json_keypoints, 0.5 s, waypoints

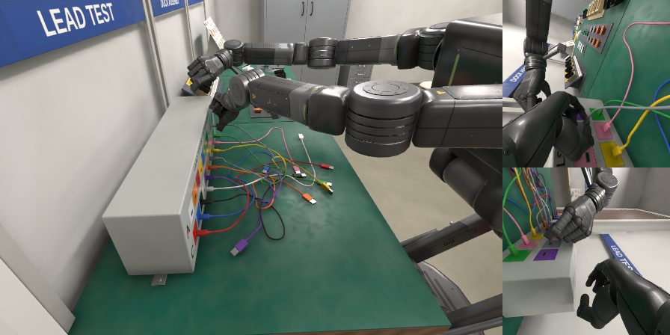R 736 -308 173, 80 29 -52, -9 92 37, 6, tips 17 31 106, 18 62 108, 6 43 74, -10 40 66, -21 39 59. L 649 -211 90, 56 -12 -82, 4 99 -11, 3, tips 17 -35 106, 18 -62 108, 7 -45 63, -10 -43 56, -22 -42 51. Base. Camera 569 512 431, -2 -83 -56, -100 4 -2
{"right": {"points": [640.2, -342.8, 235.5, 737.7, -319.9, 167.9, 735.2, -295.6, 177.8], "thumb": [17.2, 31.5, 106.4], "index": [17.8, 62.4, 107.8], "middle": [6.0, 43.3, 73.9], "ring": [-9.6, 40.2, 66.1], "little": [-21.4, 38.7, 59.3]}, "left": {"points": [582.0, -197.3, 188.3, 649.4, -199.9, 88.4, 648.5, -222.8, 91.0], "thumb": [17.2, -35.3, 106.4], "index": [18.3, -61.6, 108.4], "middle": [6.5, -45.1, 62.7], "ring": [-10.1, -42.9, 56.1], "little": [-21.9, -42.1, 50.9]}, "base": [0.0, 0.0, 0.000]}

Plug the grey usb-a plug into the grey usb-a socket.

{"right": {"points": [639.8, -342.8, 236.2, 736.9, -320.1, 168.1, 734.6, -296.0, 177.8], "thumb": [17.4, 30.9, 106.5], "index": [17.9, 62.5, 107.5], "middle": [5.7, 43.3, 73.5], "ring": [-9.6, 40.3, 66.3], "little": [-20.9, 38.8, 58.9]}, "left": {"points": [587.8, -197.7, 189.0, 655.1, -202.2, 89.3, 654.3, -222.0, 91.6], "thumb": [20.6, -63.0, 83.6], "index": [25.1, -30.2, 83.1], "middle": [6.6, -44.3, 62.9], "ring": [-10.6, -42.3, 55.6], "little": [-21.7, -42.1, 51.2]}, "base": [0.3, 0.4, 0.000]}
